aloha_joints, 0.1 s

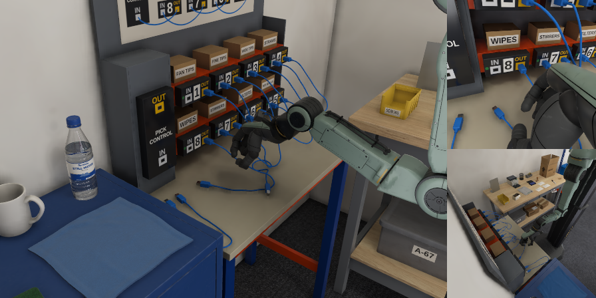R joints -8 -14 123 -4 -63 50, 527 94 114, 26 44 -86, 86 -50 0, 12, tips 22 34 129, 24 78 131, 8 52 89, -14 48 79. Torso joints 735. Base. Camera -176 830 714, 63 -61 -48, -69 -72 2
[-0.148, -0.237, 2.143, -0.069, -1.092, 0.865, 0.10, 0.022, 0.034, 0.129, 0.024, 0.078, 0.131, 0.008, 0.052, 0.089, -0.014, 0.048, 0.079, 0.735, 0.000, 0.000, 0.000]

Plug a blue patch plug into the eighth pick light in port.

[-0.028, -0.250, 2.142, 0.159, -1.089, 0.568, 0.10, 0.022, 0.034, 0.128, 0.024, 0.078, 0.131, 0.008, 0.052, 0.089, -0.014, 0.049, 0.079, 0.735, 0.000, 0.000, 0.000]
